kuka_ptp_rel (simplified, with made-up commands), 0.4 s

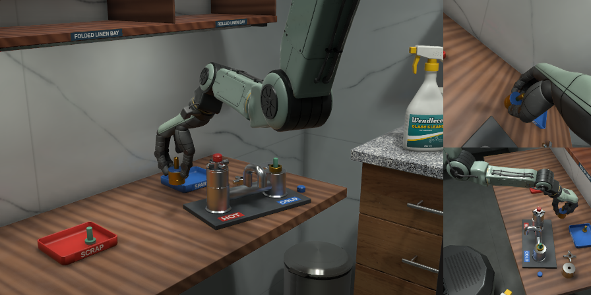R joints 38 18 75 19 -61 -33, 599 -312 87, 0 0 -100, 99 -17 0, 30, tips 19 31 148, 31 79 150, 7 80 149, -13 52 67. Torso joints 797. Camera -122 720 517, 48 -83 -29, -87 -49 -1

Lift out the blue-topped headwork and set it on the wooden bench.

PTP_REL {A1 -0.10, A2 -0.07, A3 0.68, A4 -0.48, A5 -0.39, A6 0.98}
GRIP(14.4)
SET_torso({t1 -17.3})
